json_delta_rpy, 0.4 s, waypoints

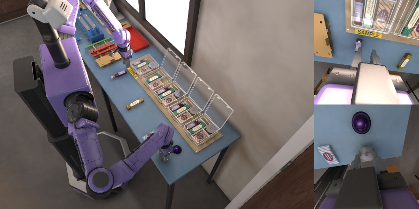R 370 -400 53, 1 0 -100, 21 -98 0, 40. L 369 218 110, 0 -1 -100, 21 -98 1, 28. Base. Camera 164 -866 1186, 20 55 -81, 93 -36 -1

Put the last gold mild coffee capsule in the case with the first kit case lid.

{"right": {"position": {"x": -0.7, "y": -1.5, "z": -1.4}, "rotation": {"roll": -0.2, "pitch": 0.4, "yaw": 0.0}}, "left": {"position": {"x": -1.1, "y": 0.7, "z": -0.8}, "rotation": {"roll": 0.3, "pitch": 0.2, "yaw": 0.0}}, "base": {"forward": -0.1, "left": 0.0, "turn_left": 0.0}}
